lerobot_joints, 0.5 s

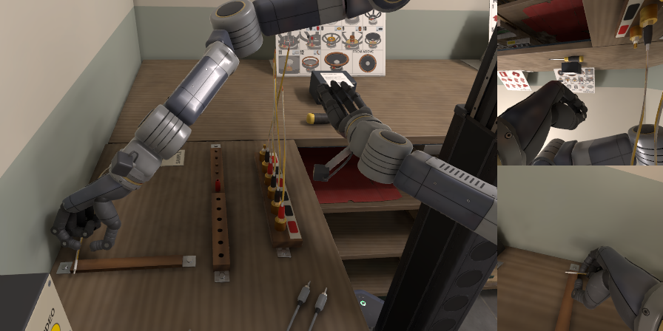R joints 1 70 -101 53 36 -41 102, 652 78 25, 12 40 -91, 98 -22 4, 6, tips 18 32 106, 18 62 108, 6 43 74, -10 40 66, -22 39 60. L joints -49 -25 -4 121 78 -39 137, 197 -150 196, 34 -82 46, 48 57 66, 0, tips 15 -41 123, 22 -51 126, 4 -50 125, -12 -51 122, -27 -53 109. Torso joints 628. Base. Camera 466 542 493, -14 -82 -56, -99 15 3
{"right_j1.pos": 1.4, "right_j2.pos": 70.5, "right_j3.pos": -100.5, "right_j4.pos": 52.7, "right_j5.pos": 36.3, "right_j6.pos": -40.9, "right_j7.pos": 101.7, "right_grip.pos": 6, "right_thumb_x.pos": 17.8, "right_thumb_y.pos": 31.8, "right_thumb_z.pos": 106.3, "right_index_x.pos": 17.9, "right_index_y.pos": 62.0, "right_index_z.pos": 108.1, "right_middle_x.pos": 6.3, "right_middle_y.pos": 43.3, "right_middle_z.pos": 74.2, "right_ring_x.pos": -9.7, "right_ring_y.pos": 39.7, "right_ring_z.pos": 66.0, "right_little_x.pos": -21.5, "right_little_y.pos": 39.2, "right_little_z.pos": 59.7, "left_j1.pos": -49.1, "left_j2.pos": -24.7, "left_j3.pos": -4.1, "left_j4.pos": 120.5, "left_j5.pos": 78.3, "left_j6.pos": -39.2, "left_j7.pos": 137.4, "left_grip.pos": 0, "left_thumb_x.pos": 14.6, "left_thumb_y.pos": -41.3, "left_thumb_z.pos": 123.5, "left_index_x.pos": 21.5, "left_index_y.pos": -50.9, "left_index_z.pos": 125.7, "left_middle_x.pos": 4.5, "left_middle_y.pos": -49.7, "left_middle_z.pos": 124.6, "left_ring_x.pos": -12.3, "left_ring_y.pos": -51.1, "left_ring_z.pos": 121.7, "left_little_x.pos": -27.4, "left_little_y.pos": -52.9, "left_little_z.pos": 109.4, "t1.pos": 628.1, "forward.pos": 0.0, "left.pos": 0.0, "turn_left.pos": 0.0}

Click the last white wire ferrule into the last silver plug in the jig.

{"right_j1.pos": -3.3, "right_j2.pos": 68.6, "right_j3.pos": -99.7, "right_j4.pos": 46.6, "right_j5.pos": 33.3, "right_j6.pos": -40.2, "right_j7.pos": 104.8, "right_grip.pos": 9, "right_thumb_x.pos": 17.8, "right_thumb_y.pos": 29.8, "right_thumb_z.pos": 106.3, "right_index_x.pos": 17.9, "right_index_y.pos": 64.0, "right_index_z.pos": 108.1, "right_middle_x.pos": 6.3, "right_middle_y.pos": 43.4, "right_middle_z.pos": 73.6, "right_ring_x.pos": -9.7, "right_ring_y.pos": 39.9, "right_ring_z.pos": 65.8, "right_little_x.pos": -21.1, "right_little_y.pos": 38.9, "right_little_z.pos": 59.7, "left_j1.pos": -49.1, "left_j2.pos": -24.6, "left_j3.pos": -4.1, "left_j4.pos": 120.5, "left_j5.pos": 78.2, "left_j6.pos": -39.2, "left_j7.pos": 137.4, "left_grip.pos": 0, "left_thumb_x.pos": 14.7, "left_thumb_y.pos": -43.6, "left_thumb_z.pos": 122.9, "left_index_x.pos": 20.7, "left_index_y.pos": -47.7, "left_index_z.pos": 124.7, "left_middle_x.pos": 4.5, "left_middle_y.pos": -49.2, "left_middle_z.pos": 124.4, "left_ring_x.pos": -12.3, "left_ring_y.pos": -51.3, "left_ring_z.pos": 121.7, "left_little_x.pos": -27.1, "left_little_y.pos": -53.0, "left_little_z.pos": 109.3, "t1.pos": 628.1, "forward.pos": 0.1, "left.pos": 0.0, "turn_left.pos": 0.0}
